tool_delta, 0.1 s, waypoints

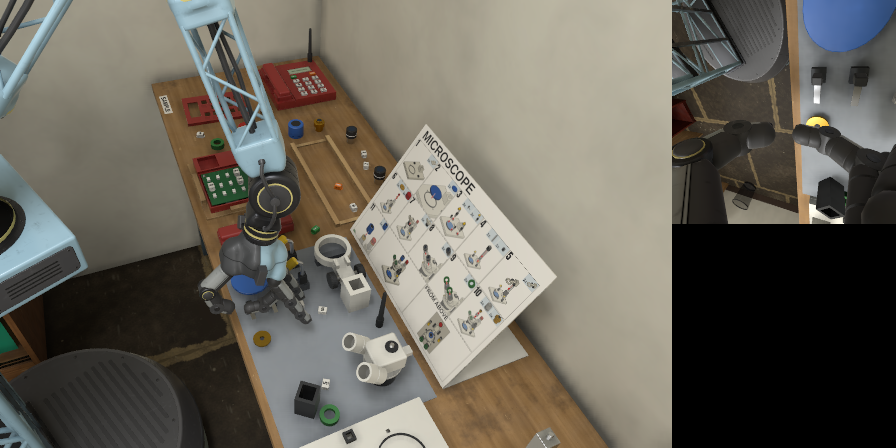R -138 860 590, -25 94 -22, 92 30 24, 17, tips 0 -21 158, 30 124 157, 0 19 161, -30 122 159. Base. Camera 933, 4 72 69, 100 -5 0

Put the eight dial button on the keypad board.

R502502505500500500499t500500500i500500500m500500500r500503497 B500500500
